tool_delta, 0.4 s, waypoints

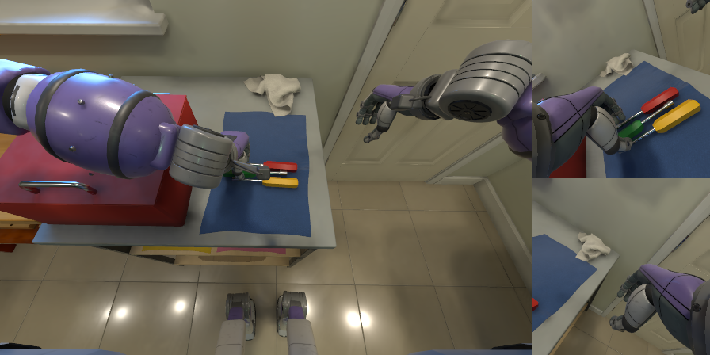R 227 354 316, -10 99 0, -2 0 100, 38, tips 15 20 124, 21 73 126, 4 73 125, -12 74 122. L -58 418 252, 2 100 0, -8 0 -100, 35, tips 15 -22 124, 21 -72 125, 4 -72 125, -12 -72 122. Base. Head 0 62. Camera 1316, 0 88 47, 100 0 0

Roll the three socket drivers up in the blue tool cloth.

R500500499500500500501t500500500i500500500m500500500r500499500 L488500474500511497503t500502500i500499500m500499500r500501500 B500500500
